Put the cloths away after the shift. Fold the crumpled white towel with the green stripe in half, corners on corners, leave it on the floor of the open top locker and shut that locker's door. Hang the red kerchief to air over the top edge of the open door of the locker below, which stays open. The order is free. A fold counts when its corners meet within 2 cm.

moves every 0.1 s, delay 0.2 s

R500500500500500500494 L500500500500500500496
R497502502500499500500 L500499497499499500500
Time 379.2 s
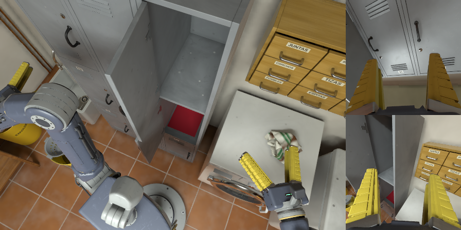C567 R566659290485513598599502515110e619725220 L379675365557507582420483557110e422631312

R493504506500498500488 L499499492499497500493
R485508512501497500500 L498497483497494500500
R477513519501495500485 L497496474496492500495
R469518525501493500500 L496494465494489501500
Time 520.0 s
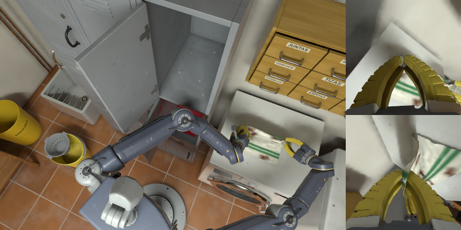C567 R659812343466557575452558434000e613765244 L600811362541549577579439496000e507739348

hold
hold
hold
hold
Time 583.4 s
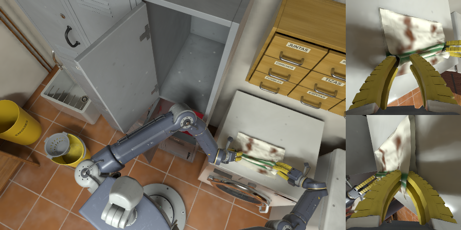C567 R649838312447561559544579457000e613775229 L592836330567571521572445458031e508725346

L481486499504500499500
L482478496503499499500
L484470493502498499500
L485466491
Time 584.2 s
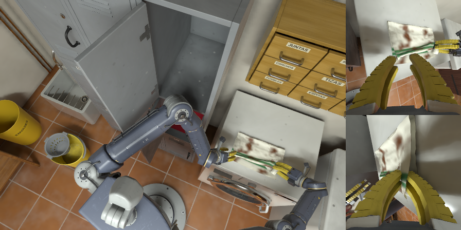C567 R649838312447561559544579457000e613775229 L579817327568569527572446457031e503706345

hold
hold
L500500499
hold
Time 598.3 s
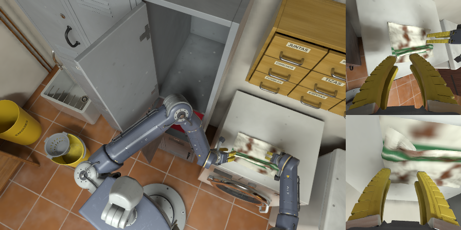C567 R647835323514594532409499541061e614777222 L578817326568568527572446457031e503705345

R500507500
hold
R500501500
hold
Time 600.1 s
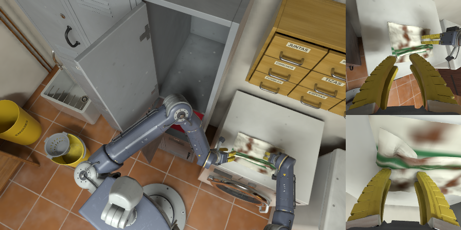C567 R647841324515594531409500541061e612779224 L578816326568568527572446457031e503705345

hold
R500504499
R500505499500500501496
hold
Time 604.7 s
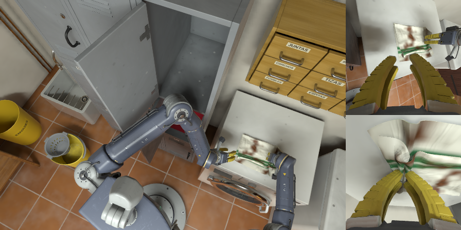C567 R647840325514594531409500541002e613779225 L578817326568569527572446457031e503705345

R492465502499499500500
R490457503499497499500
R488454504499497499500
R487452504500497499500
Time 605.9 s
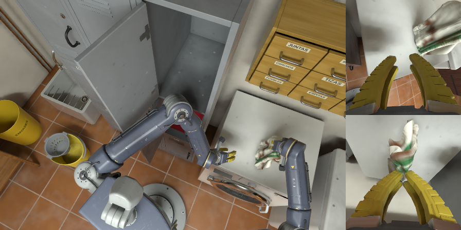C567 R633785329514594532405504530002e619752227 L578817326568569527572446457031e503705345

R495483502500499500500
R498492501
hold
hold
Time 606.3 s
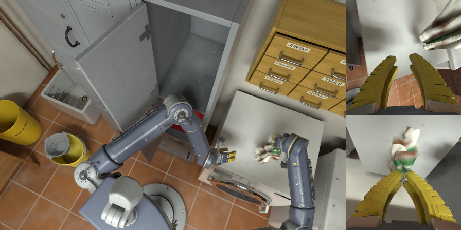C567 R630777330514594532404505529002e619747229 L578817326568568527572446457031e503705345

hold
hold
hold
hold
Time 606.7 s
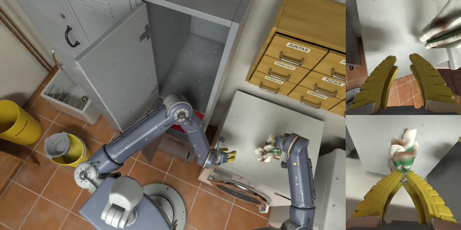C567 R630777330514594532404505529002e619747229 L578817326568568527572446457031e503705345

hold
hold
hold
hold
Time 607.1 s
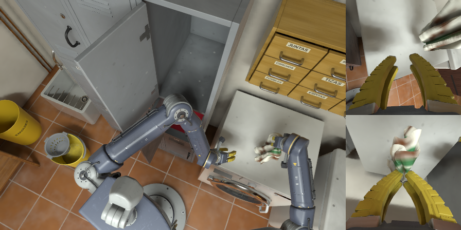C567 R630777330514594532404505529002e619747229 L578817326568568527572446457031e503705345

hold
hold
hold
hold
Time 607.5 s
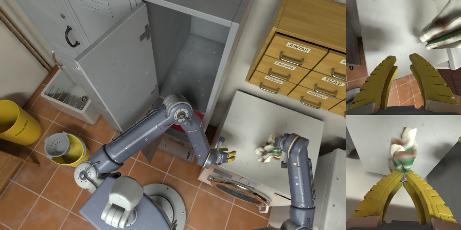C567 R630777330514594532404505529002e619747229 L578817326568568527572446457031e503705345

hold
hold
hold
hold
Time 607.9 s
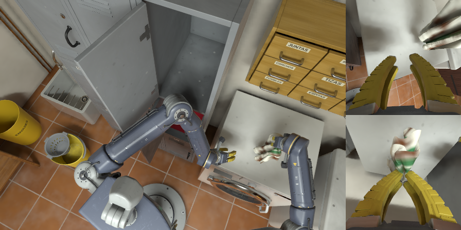C567 R630777330514594532404505529002e619747229 L578817326568568527572446457031e503705345

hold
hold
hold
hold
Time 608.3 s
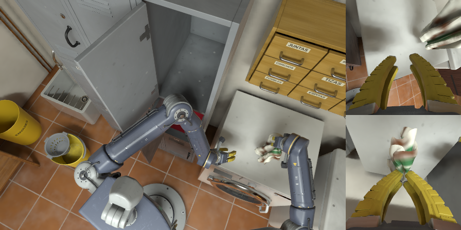C567 R630777330514594532404505529002e619747229 L578817326568568527572446457031e503705345

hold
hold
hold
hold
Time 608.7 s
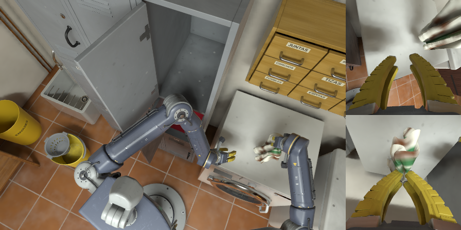C567 R630777330514594532404505529002e619747229 L578817326568568527572446457031e503705345

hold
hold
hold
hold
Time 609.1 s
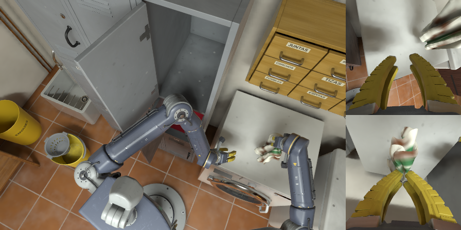C567 R630777330514594532404505529002e619747229 L578817326568568527572446457031e503705345

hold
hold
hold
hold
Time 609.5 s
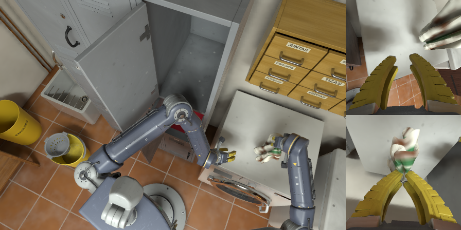C567 R630777330514594532404505529002e619747229 L578817326568568527572446457031e503705345

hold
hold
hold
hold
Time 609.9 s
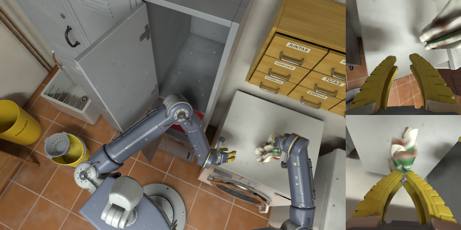C567 R630777330514594532404505529002e619747229 L578817326568568527572446457031e503705345

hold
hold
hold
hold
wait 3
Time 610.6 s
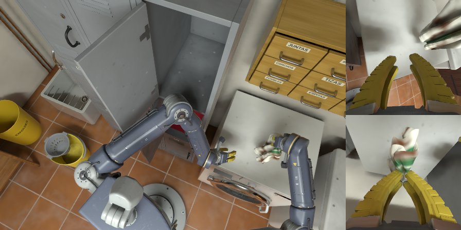C567 R630777330514594532404505529002e619747229 L578817326568569527572446457031e503705345

R498500497500498499500
R496500495500495498500
R494501491501492496500
R492501487502489495500e502500478
R489502483503486494500
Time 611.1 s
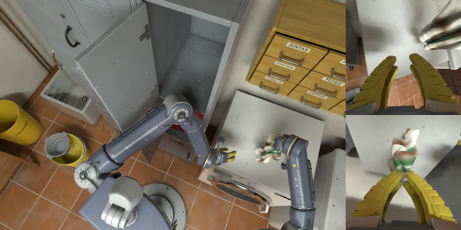C567 R629777328515593533403508523002e620748226 L578817326568568527572446457031e503705345

R487501481503484493500
R486502481503483493500
R487502480503482493500
R487502480504483493500
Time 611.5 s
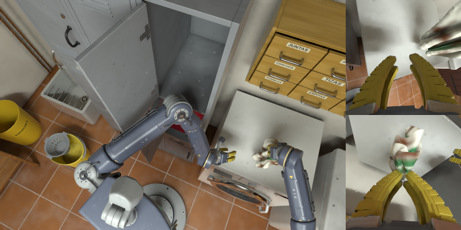C567 R623778320517590541402518501002e620749214 L578817326568568527572446457031e503706345

R486502480504483493500
R486503480503483492500
R486503480502483492500
R486504481502484491500
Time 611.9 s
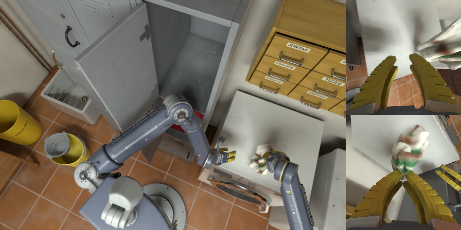C567 R618779312516586549407529478002e619750200 L578817326568568527572446457031e503706345

R486505481502484490500
R485507481502485489500
R485508482501485489500
R485508482501486488500
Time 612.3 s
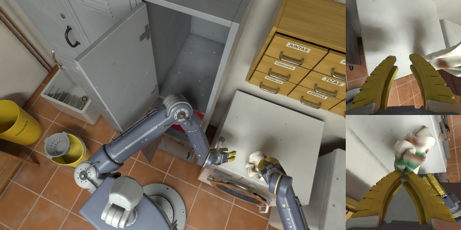C567 R611781304516582555420543459002e617750188 L578817326568568527572446457031e503706345

R485509482501486488500
R485510482501486488500
R486512484501487489500
R489518488502489491500
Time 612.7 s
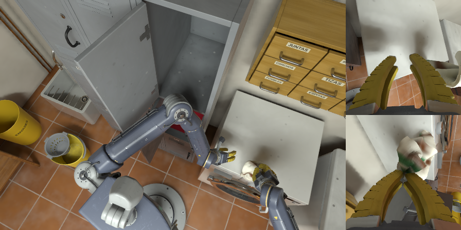C567 R605785296519578560439557445002e613749178 L578817326568568527572446457031e503706345

R491524491502491492500
R494533495502493495500
R496539499502495497500
R499543502502497498500e498510499
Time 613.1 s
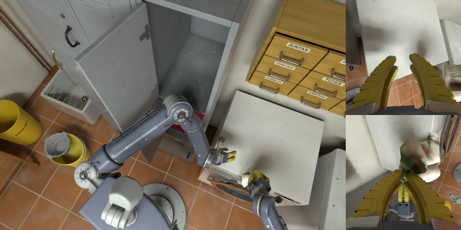C567 R601795292519574564454565439002e611750171 L578817326568568527572446457031e503706345

R499544503503497499500
R499540502503497499500
R499534501502498499500
R500524501501499499500
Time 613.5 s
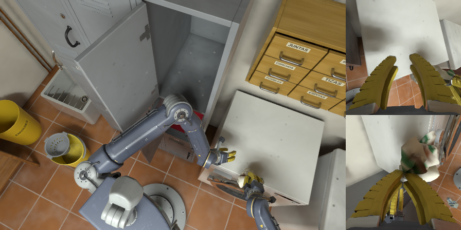C567 R600813293517571568458568439002e610755171 L578817326568568527572446457031e503705345

R500516501
R500508500
hold
hold
